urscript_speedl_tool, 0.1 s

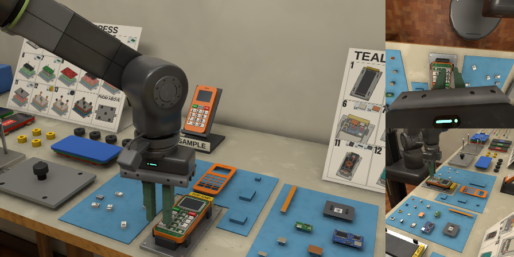R -52 401 561, 0 100 0, -96 0 28, 18. Camera 454, 0 40 92, 100 -1 0

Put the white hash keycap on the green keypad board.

speedl(in_tool([-0.033, 0.055, 0.002, 0.01, 0.00, -1.72]), a=5)
rq_move(204)
